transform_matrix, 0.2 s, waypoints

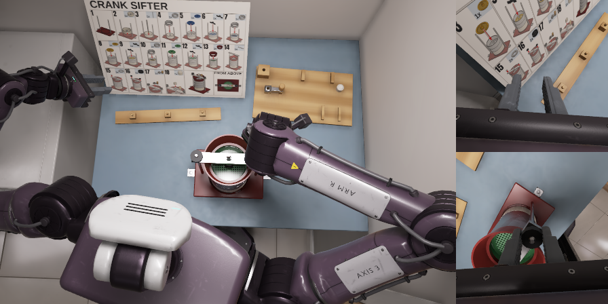R 335 -102 220, 0 0 -100, -56 -83 0, 27. L 401 377 125, 52 -36 -78, -57 -82 1, 29. Base. Camera 115 -102 1109, 22 9 -97, 35 -94 0
right matrix: 0.830 -0.558 0.003 0.335 -0.558 -0.830 0.000 -0.102 0.003 -0.002 -1.000 0.220; gripper: 0.027
left matrix: 0.643 -0.567 0.515 0.401 -0.438 -0.824 -0.359 0.377 0.628 0.005 -0.778 0.125; gripper: 0.029
base: 0.000 0.000 0.000

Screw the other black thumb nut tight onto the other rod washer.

right matrix: 0.456 -0.890 -0.006 0.332 -0.890 -0.455 -0.003 -0.101 0.000 0.007 -1.000 0.221; gripper: 0.000
left matrix: 0.641 -0.567 0.517 0.401 -0.438 -0.824 -0.360 0.377 0.630 0.005 -0.777 0.125
